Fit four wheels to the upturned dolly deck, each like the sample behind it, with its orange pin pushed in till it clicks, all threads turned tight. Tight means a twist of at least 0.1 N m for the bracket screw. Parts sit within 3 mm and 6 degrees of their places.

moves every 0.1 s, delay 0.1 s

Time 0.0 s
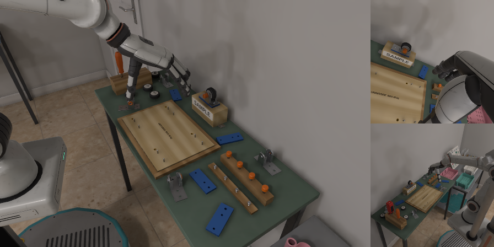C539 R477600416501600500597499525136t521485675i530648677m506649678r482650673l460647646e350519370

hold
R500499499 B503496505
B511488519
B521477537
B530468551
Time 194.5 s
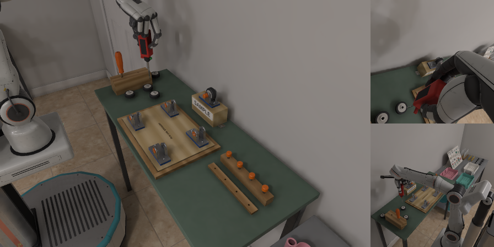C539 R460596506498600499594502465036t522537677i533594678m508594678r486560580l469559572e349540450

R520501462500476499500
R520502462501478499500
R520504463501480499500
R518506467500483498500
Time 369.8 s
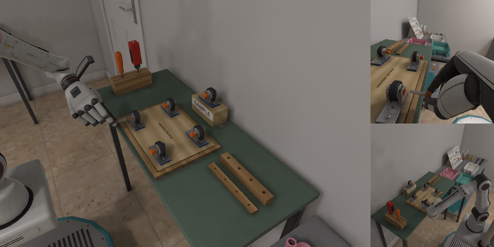C539 R428646440554584497533475409000t523553676i523585678m509564589r486561579l469559572e358543389

hold
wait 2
R500500498
hold
R501499498
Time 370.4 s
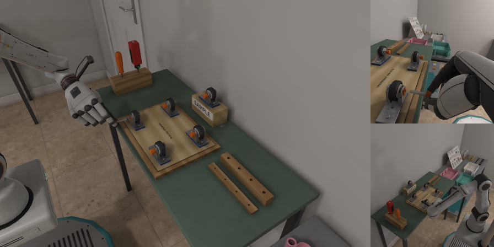C539 R428646439554584497534475409000t523553676i523585678m509564589r486561579l469559572e358543388

hold
hold
R502501500499498500500
R504501501499496501500
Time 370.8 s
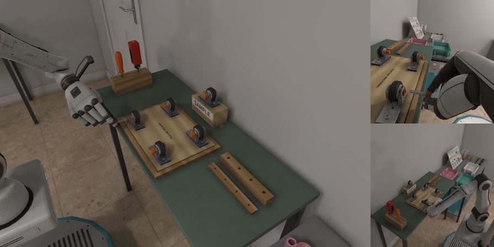C539 R429646439554584497534475409000t523553676i523585678m509564589r486561579l469559572e358542388

R505501501500496501500
R504500500500497500500
R504499500
R504499501
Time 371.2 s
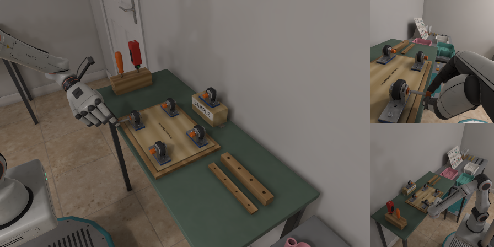C539 R430647440554584499539474412000t523553676i523585678m509564589r486561579l469559572e358542388

R504499502
R503499502
R503499501
R504500501
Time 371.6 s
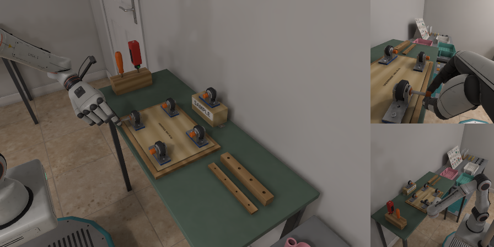C539 R432647441554584499539474412000t523553676i523585678m509564589r486561579l469559572e359543389

hold
hold
hold
R504499501
R508499503
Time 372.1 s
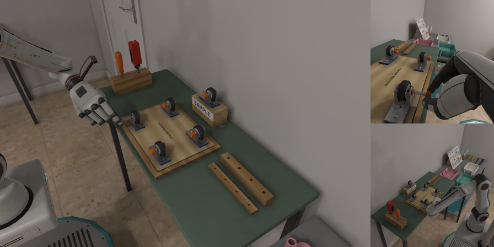C539 R433647442554584499539474412000t523553676i523585678m509564589r486561579l469559572e359543389

R511500505
R512500505
R512499506
R512499506
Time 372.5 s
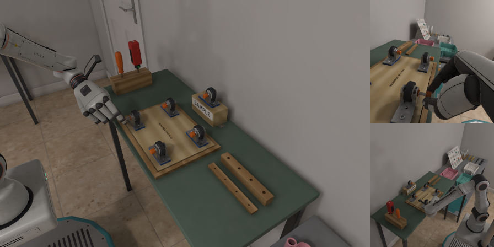C539 R437647444554584499539474411000t522553676i523585678m509564589r486561579l469559572e361544392

R512499506
R511499506501499500500
R510499505
R508499504
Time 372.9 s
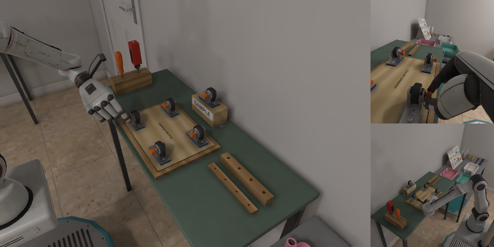C539 R440647446553585499539474411000t521553676i523585678m509564589r486561579l469559572e362545394

R507500503
R506500503
Rt506526490
hold
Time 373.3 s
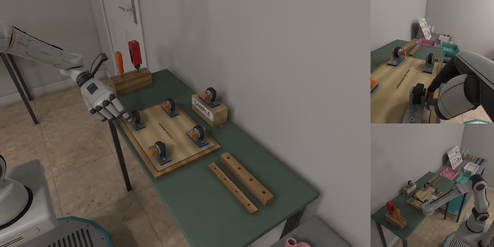C539 R441647447553585499539475411000t518554675i523585678m509564589r486561579l469559572e363545394

hold
R506500503
hold
R506500503
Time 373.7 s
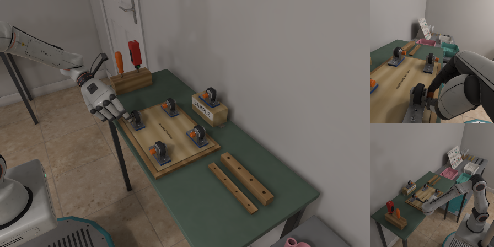C539 R441647447553585499538475411000t517554675i523586678m509564589r486561579l469559572e363545395

hold
hold
R507500504
R508500504
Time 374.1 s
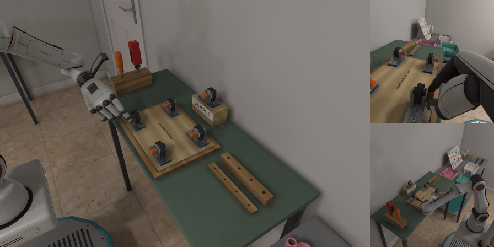C539 R442647447553585499538475411000t517554675i523586678m509564589r486561579l469559572e363545395

hold
hold
R504500502t504513496i502485495
R501499500t501500500i500499500
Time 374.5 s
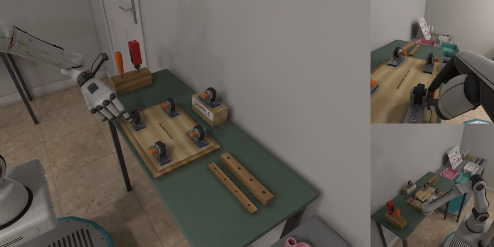C539 R442647447553585499538475411000t516554675i522586678m509564589r486561579l469559572e363545395

R500499500t500499500i500501500
R500499500t500499500i500501500
R500498500t500498500i500501500
R500497499t501498500i500502500
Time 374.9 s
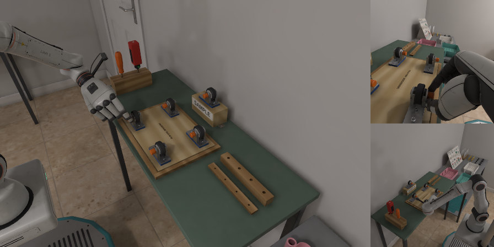C539 R442646447553584499539475411003t515552675i522589678m509564589r486561579l469559572e363545394

R498494498t503488500i500508499m500499506r500497504l501498504
R495490496t504487501i500510499r500496505l500498504
R492484494500500501500t504490501i500506500m499499511r500497509l501497508
R490479493500500503500i500500501m499500506r500499507l500499505
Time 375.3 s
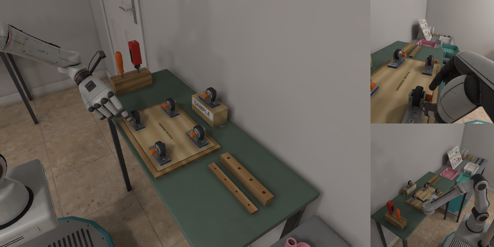C539 R440643446553585500539475412019t519540676i522597677m509563595r486558584l469557576e362544392

R489469492500500506500m500499507r500500506l500500504
R490461492500500510500t501499500m500499505r500500503l501500502
R493458493500501512500m500500503r500500503l501500502
R495459495500501512500m500501503r500500503l501500502
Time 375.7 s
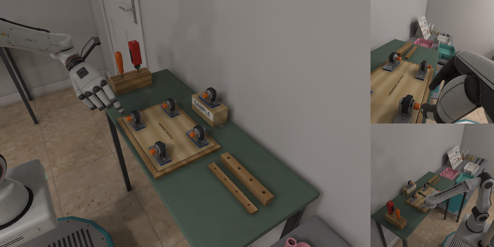C539 R435629443543590500542479412019t521538676i522596679m509561603r486557591l469556582e358541382

R496469496500501508500r500500502l500500502
R498479497500500505500
R499490498500500502500l500499501
R500497499l501499501
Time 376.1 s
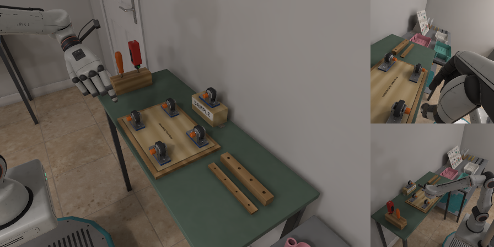C539 R433617442533594500544484412020t521537676i522596679m509562605r486557594l469556584e356540375

hold
hold
R500499499
hold
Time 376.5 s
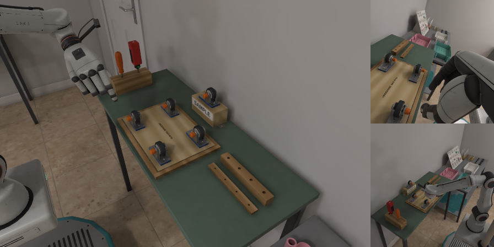C539 R433617442533594499544484412020t521537676i522596679m509562605r486557594l470555585e356540375

hold
hold
hold
hold
